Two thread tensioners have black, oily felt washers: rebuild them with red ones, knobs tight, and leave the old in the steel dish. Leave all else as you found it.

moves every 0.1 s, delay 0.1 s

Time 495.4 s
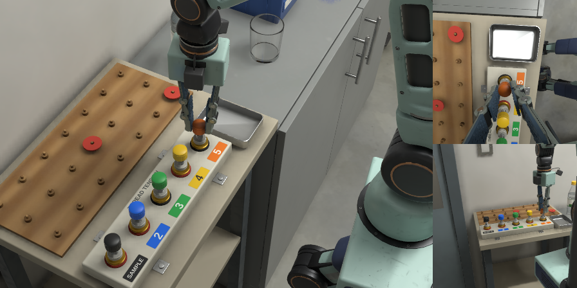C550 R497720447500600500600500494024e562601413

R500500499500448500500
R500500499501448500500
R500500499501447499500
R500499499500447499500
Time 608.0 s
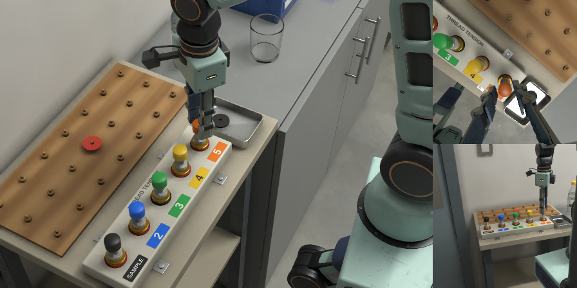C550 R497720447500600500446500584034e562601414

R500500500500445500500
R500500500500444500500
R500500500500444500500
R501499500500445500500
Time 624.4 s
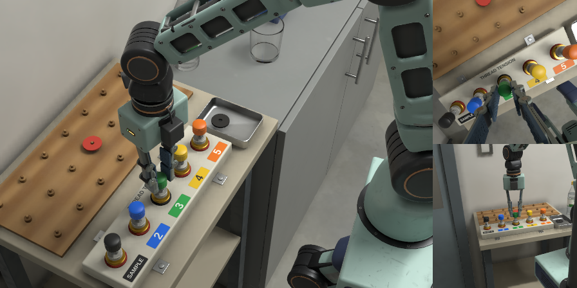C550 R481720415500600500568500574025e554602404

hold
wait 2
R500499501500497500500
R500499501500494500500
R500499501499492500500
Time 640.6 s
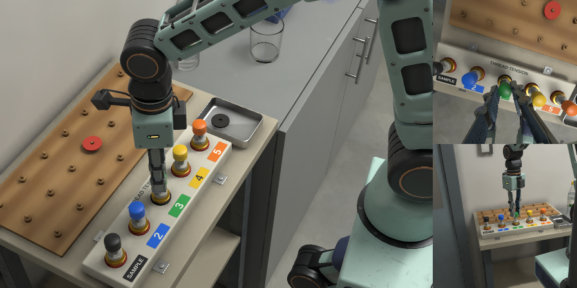C550 R481720416500600500482500598025e554602407

R501500500501448500500
R501500501501448499500
R501500501501447500500
R501500501501447500500
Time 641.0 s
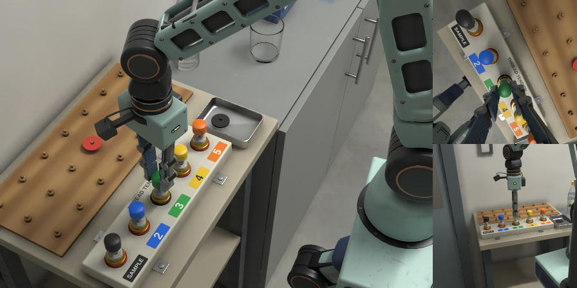C550 R481720415500600500418500557025e554602409

R501500501501448500500
R501500501501447500500
R501500501501447499500
R501500501500448499500
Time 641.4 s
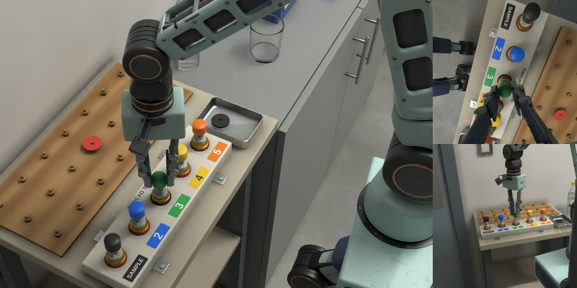C550 R481720415500600500402500481025e555602411

R501500501500448499500
R501500501501448500500
R501500501501460500500
R500500501501480500500
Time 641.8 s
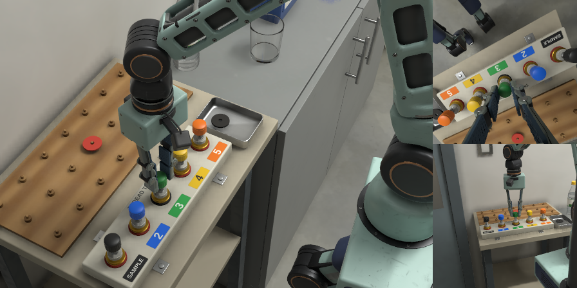C550 R481720415499600500442500418025e555603413

R500500501500495499500
hold
hold
R501500501501500500510
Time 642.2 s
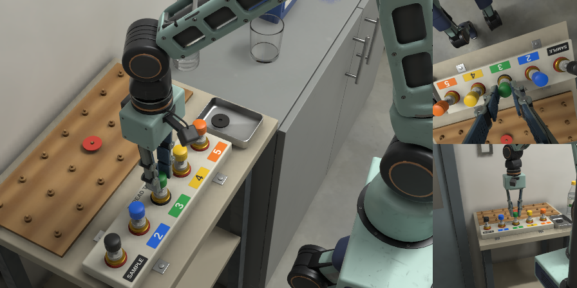C550 R481720415500600500450500413025e555603414

R501500501501500500508
hold
hold
R499500499500513500500
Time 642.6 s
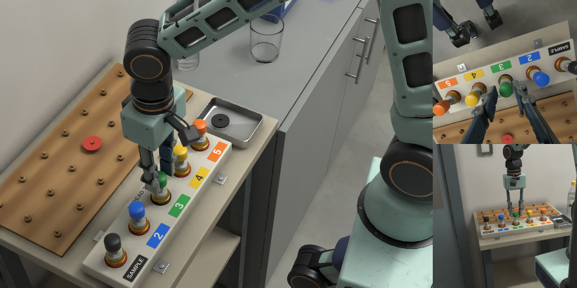C550 R481720416500600500450500413033e555603414

R499500499499535500500
R500500499499550501500
R500499500500556501500
R500499500500556500500
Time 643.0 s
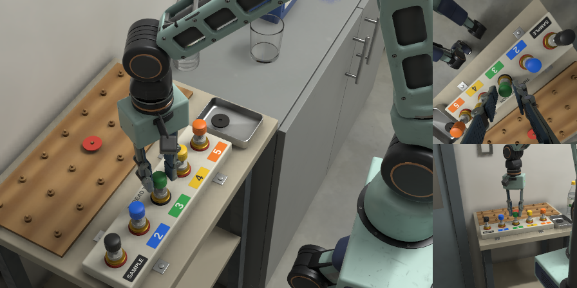C550 R481720416500600500412500452033e555603413

R500500500500556500500
R500500500500556500500
R500500500499556500500
R500500500499555500500
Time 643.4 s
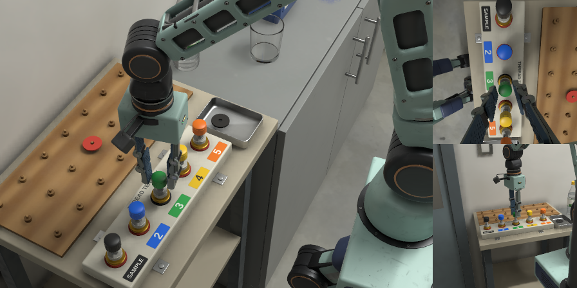C550 R481720416500600500406500533033e555602410

R500500500500556500500
R500500499500556500500
R500500500500555500500
R500500500500556500500
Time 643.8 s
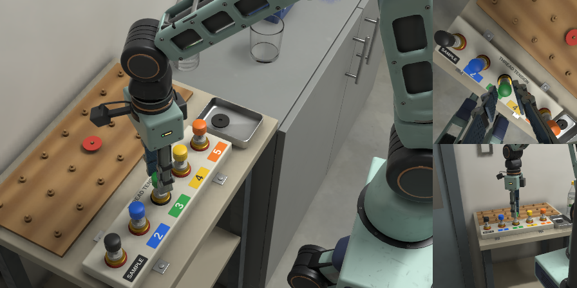C550 R481720416500600500461500592033e555602408

R500500500500556501500
R500500500499556501500
R500500500499556500500
R500500500500556500500
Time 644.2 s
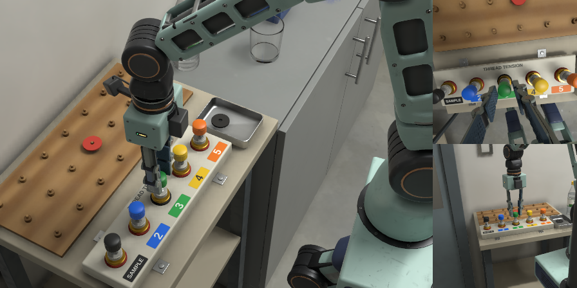C550 R481720416500600500543500590033e555602406

R500500500500556500500
R500500500500556500500
R500500500499556500500
R500500500499556501500
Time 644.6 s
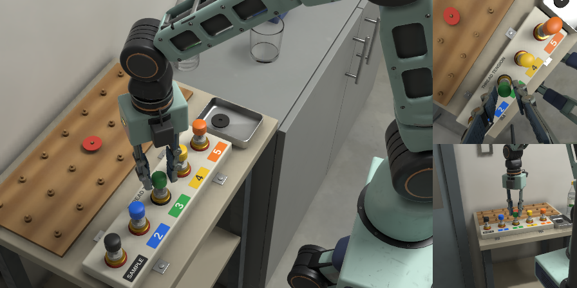C550 R481720416500600500596500529033e554602404

R500500500500556501500
R500500500500556500500
R500500500500555500500
R500500500500556500500
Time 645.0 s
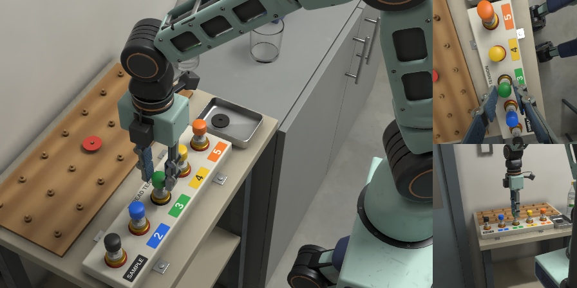C550 R481720416500600500585500448033e554602402

R500500500499555500500
R500500500499545500500
R500500500500525500500
R500500500501511500500
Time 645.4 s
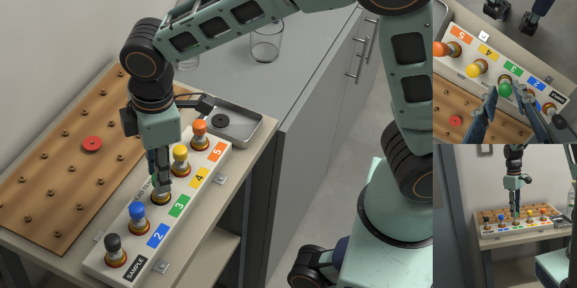C550 R481720416500600500531500405033e554602400

R500500500
hold
hold
R500500500500500500485
hold
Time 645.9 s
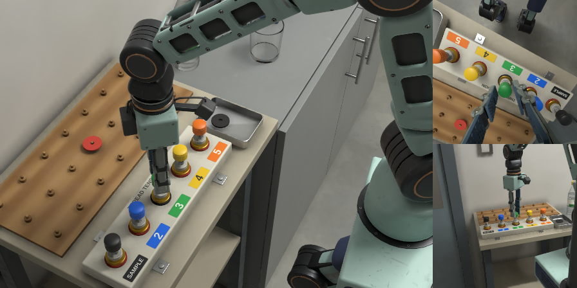C550 R481720416500600500526500403033e554602400

hold
hold
hold
hold
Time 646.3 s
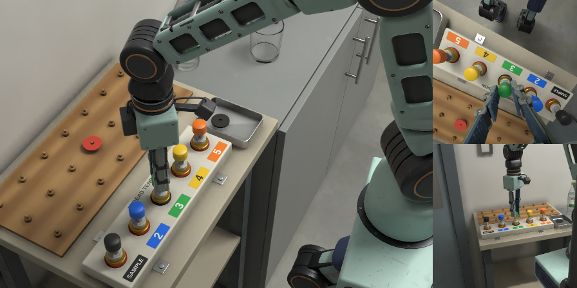C550 R481720416500600500526500403025e554602399

R500500500500488500504
R500500500500467500500
R500500500500452500500
R500500500500448500500
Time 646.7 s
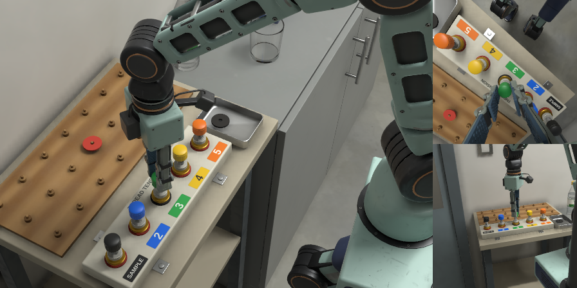C550 R481720416500600500555500416025e554602400

R500500500500448500500
R500500500500447499500
R500500500501447499500
R500500499501448500500
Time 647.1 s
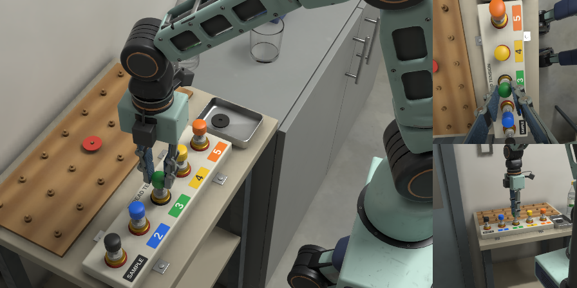C550 R481720416500600500598500479025e554602402

R501500499500447500500
R501500500500447499500
R501500500500447499500
R501500500500447499500
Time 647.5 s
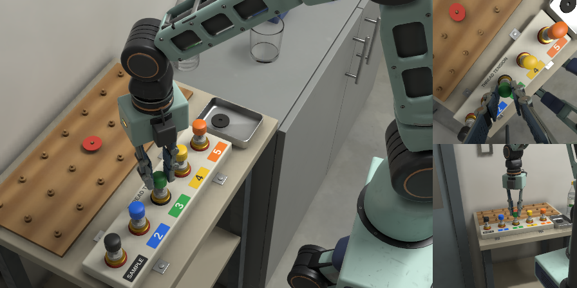C550 R481720416500600500584500555025e554602404

R501500500501448499500
R501500500501448499500
R501500500500447499500
R502500500500448499500
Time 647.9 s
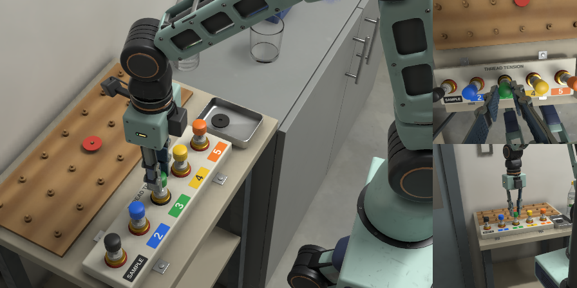C550 R480719416500600500520500598025e554602406

R502500500501448500500
R502500500501447500500
R501500501501447499500
R501500501501448499500
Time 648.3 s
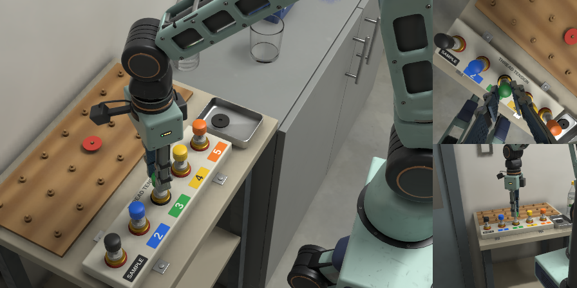C550 R481719415500600500445500583025e555602408

R501500501501448500500
R501500501500448500500
R501500501500448499500
R501500501501447500500
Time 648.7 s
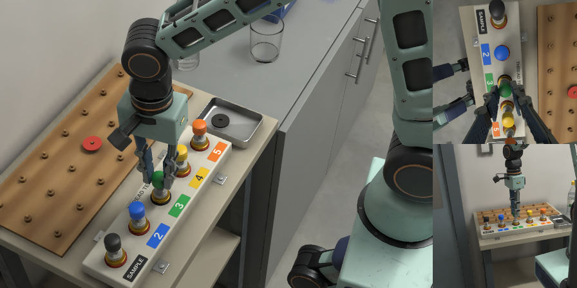C550 R481719415500600500402500521025e555602410

R501500501501447500500
R501500501501447500500
R501500501501448499500
R500500501501448499500
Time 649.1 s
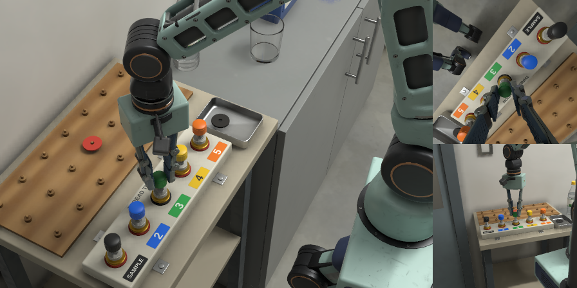C550 R481719415500600500416500445025e556602412

R500500501500459500500e500500501
R500500501500480500500
hold
hold
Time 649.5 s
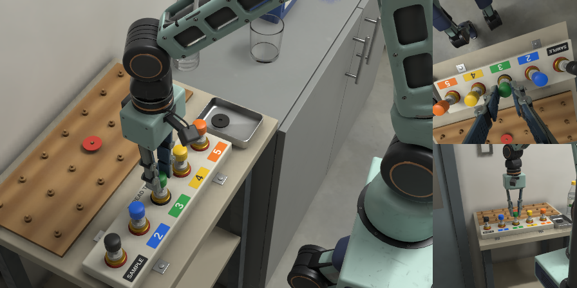C550 R481719415500600500450500413025e555602413

R500500501500500500510
R500500501500500500509
hold
hold
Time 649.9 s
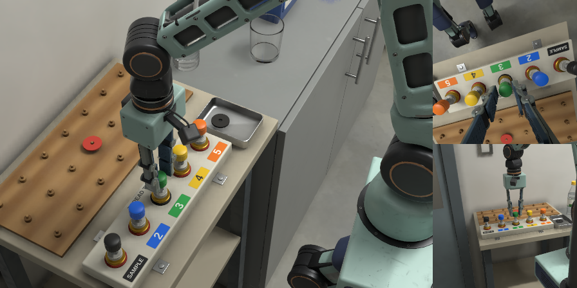C550 R481719416500600500451500413034e555602413

R500500499501504500500
R500500500500524500500
R500500500500544500500
R500500500500554500500
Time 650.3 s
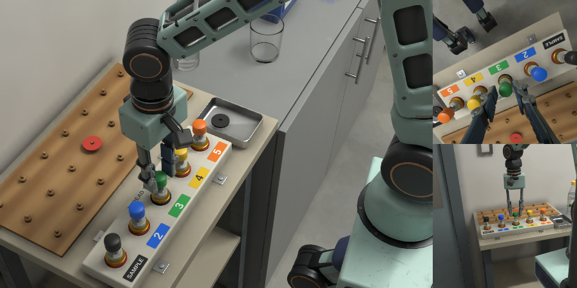C550 R481719416500600500431500428034e555602413

R500500499500556500500
R500500500500556501500
R500500500500556501500
R500500500499556500500
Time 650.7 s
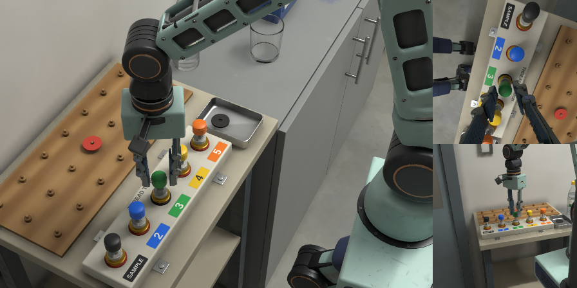C550 R481719416500600501400500502034e555602410

R500500500499555500500
R500500500500556500500
R500500500500556500500
R500500500500556500500
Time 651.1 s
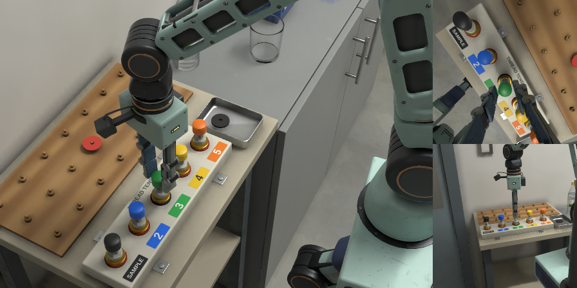C550 R481719416500600500434500575034e555602408

R500500500499556500500
R500500500499555501500
R500500500500556500500
R500501500500557500500
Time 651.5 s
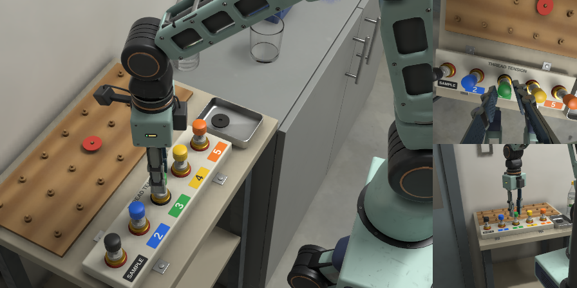C550 R481719416500600500512500599034e555602407

R500501500500556500500
R500500500499556500500
R500500500499556500500
R500500500500555500500
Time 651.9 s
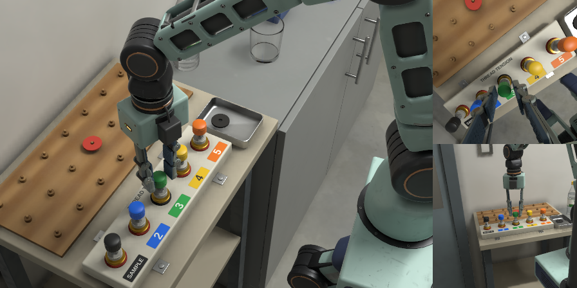C550 R481719416500600499582500557034e554602405

R500500500500555500500
R500500500500557501500
R500500500500556501500
R500500500500555500500
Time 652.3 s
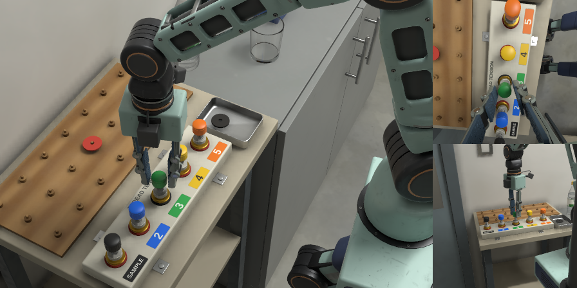C550 R481720416500600500597500478034e554602402

R500500500500556500500
R500500500500556500500
R500500500499553500500
R500500500499536500500
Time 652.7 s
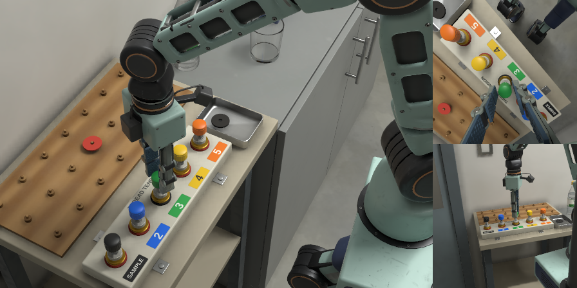C550 R481720416500600500549500413034e554602400

R500500500500517500500
hold
hold
hold
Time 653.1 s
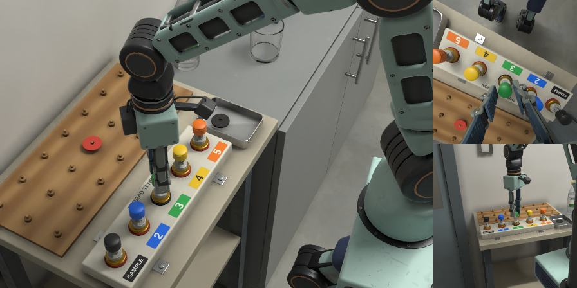C550 R481720416500600500526500403034e553602399

R500500500500500500485
hold
hold
hold
R500500500
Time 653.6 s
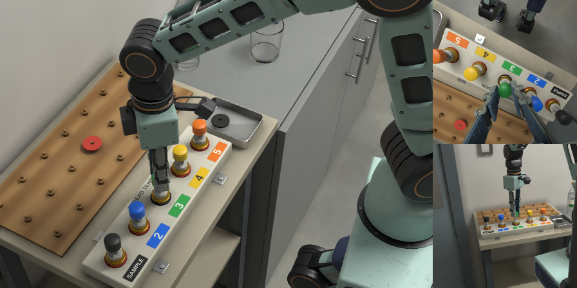C550 R481720416500600500526500403025e553602399

hold
R500500500500487500493
R500500500500465500504
R500500500501451500500
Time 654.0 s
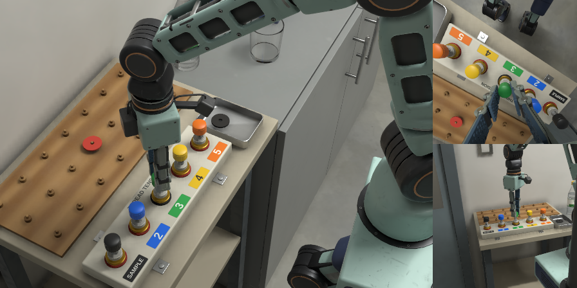C550 R481720416500600500539500408025e553602400

R500500500501445500500
R500500500500445500500
R500500500500444500500
R500500500500445500500
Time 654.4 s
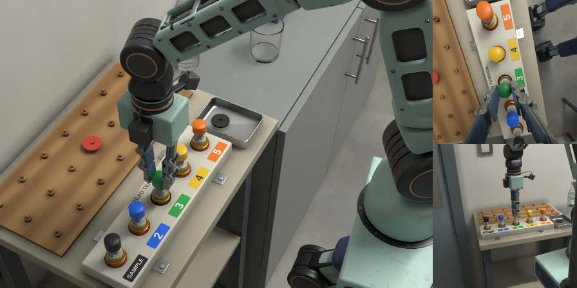C550 R481720416500600500594500465025e554602402

R500499499500444500500
R501499499500444500500
R501499499500445500500
R501499499501444500500
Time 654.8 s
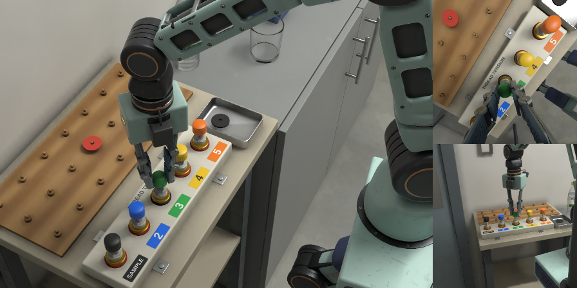C550 R481720416500600500589501545025e554602404

R501499500501444499500
R501499500501444499500
R501499500500445499500
R502499500500445499500
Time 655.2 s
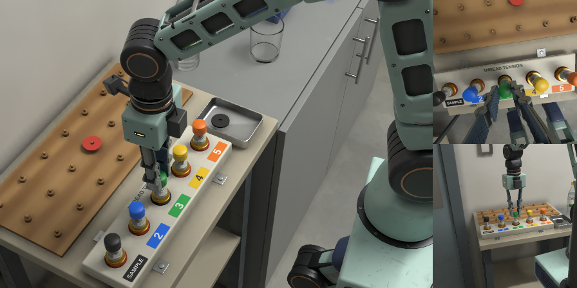C550 R480719416500600500526500596025e554602406

R502499500501444499500
R502499500501445500500
R502499501500445500500
R501499501500444499500
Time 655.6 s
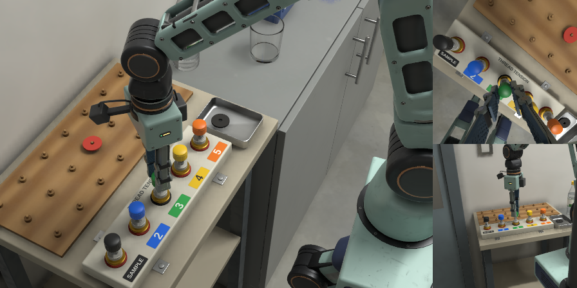C550 R481719415500600500447500585025e555602408

R501499501501444499500
R501499501501445500500
R501499501501445500500
R501499501501445500500
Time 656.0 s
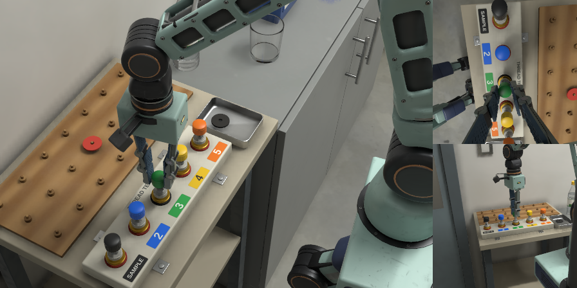C550 R481719415500600500401500517025e555602410

R501499501501445500500
R501499501501444499500
R501499501501444499500
R500499501500445500500
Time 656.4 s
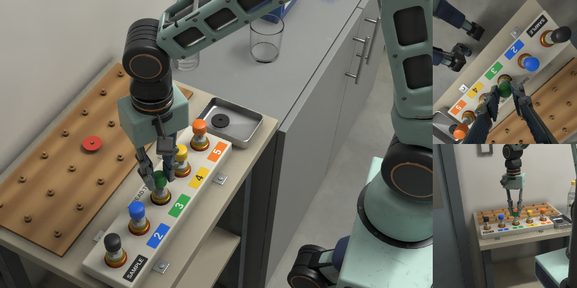C550 R481719415500600500421500439025e555602412

R500499501500445500500
R500499501501457500500
R500500500501479500500
hold
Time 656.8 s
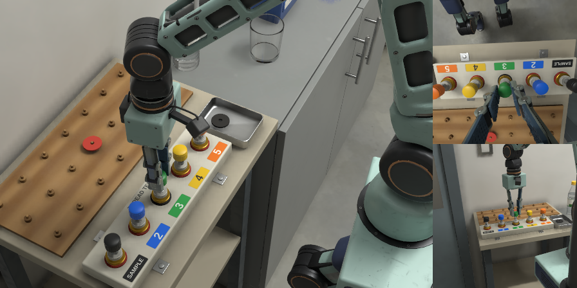C550 R481719416500600500478500403025e556603415

hold
R500500500500500500500
hold
R500495500
R500486500
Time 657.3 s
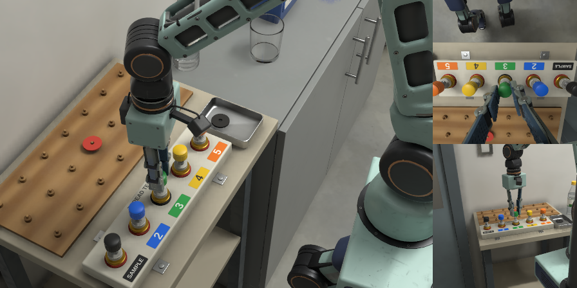C550 R481719416500600500479500402025e556603415

R498482505500511500500
R496485514499531500500
R493491522499545500500
R491495527500550500500
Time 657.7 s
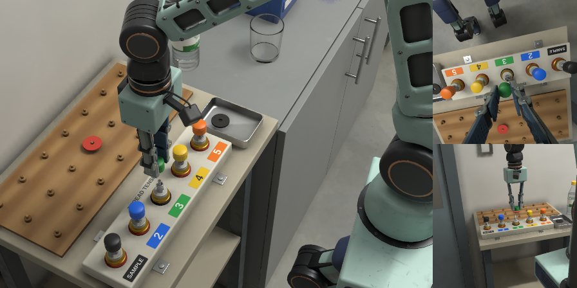C550 R480712420500600500450500413025e558602414

R490498529500550500500
R490500531500551500500
R491501531500551500500
R490501531500551500500
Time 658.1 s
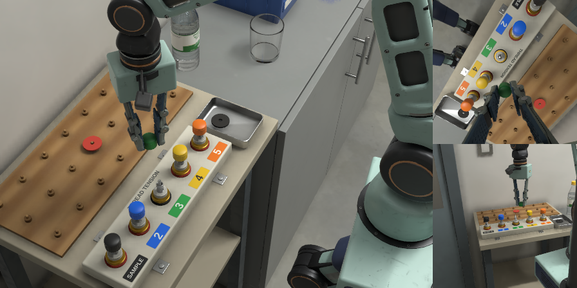C550 R475712432500600500404500471025e554604416

R490503530500550500500
R490506529501550500500e484507503
R491509528501550501500e484508502
R491513527501550501500
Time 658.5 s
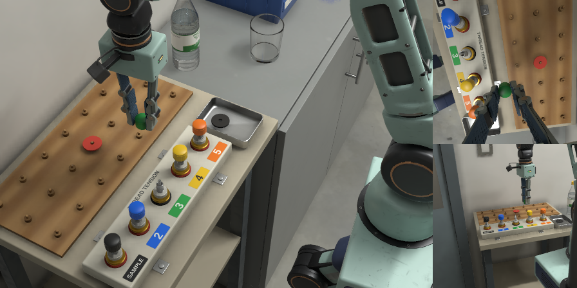C550 R471713445501600500411501545025e547607419

R493517524500550501500
R493521520500550501500
R495524515500550500500
R496525510500550500500
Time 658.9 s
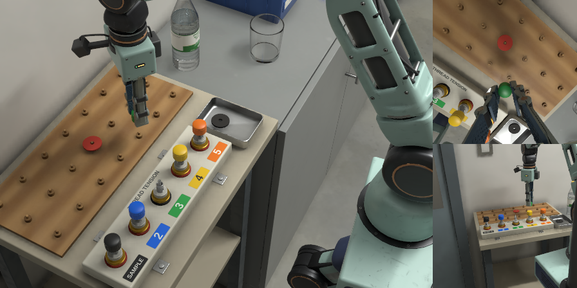C550 R467722455500600500465501594025e539611421

R498522505500551500500
R500515502500551501500
R500509500501539501500
R500506500501519500500
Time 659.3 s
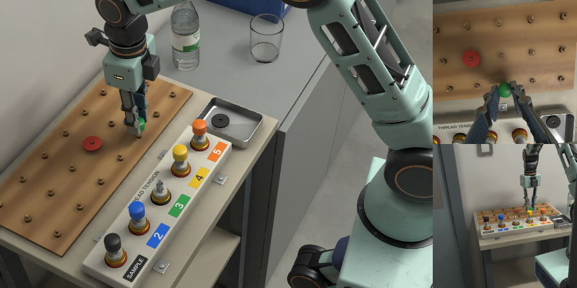C550 R467730457500600500538500592025e533615420

R500504500
hold
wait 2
R500501500
R500502500
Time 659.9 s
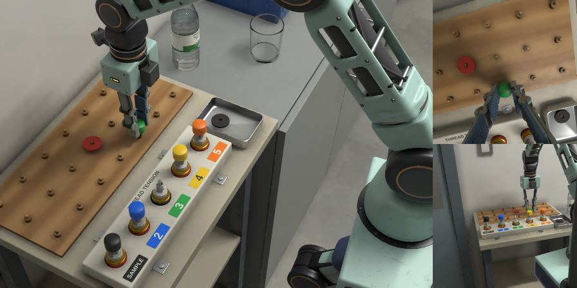C550 R467731457500600500546500589025e532616419

R500503500
R500504500
R500506500
R500506500
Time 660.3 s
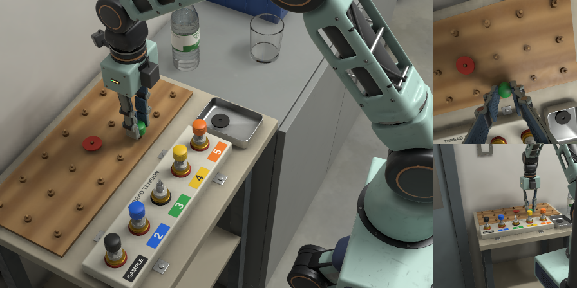C550 R467732457500600500546500589025e531616419

hold
hold
hold
R500500500500500500513
hold
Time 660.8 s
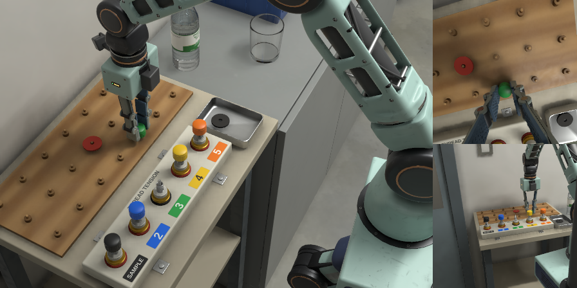C550 R467734457500600500546500589025e531617419

hold
hold
hold
hold
R500492500
